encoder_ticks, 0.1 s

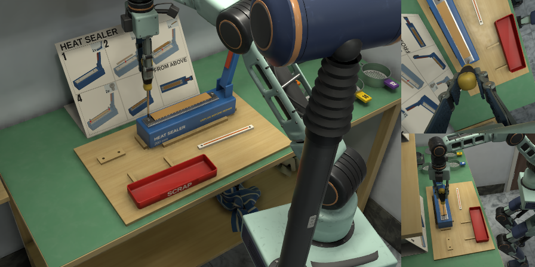R joints -34 38 -13 59 7 84 108, 564 269 1026, 0 -1 -100, -100 -8 0, 31. Torso joints 274. Camera -561 508 1806, 70 -25 -66, -32 -95 2
1666,2483,1904,2716,2132,3003,3281,31,274

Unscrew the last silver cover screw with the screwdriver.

1635,2487,1844,2719,2171,3007,3573,0,274
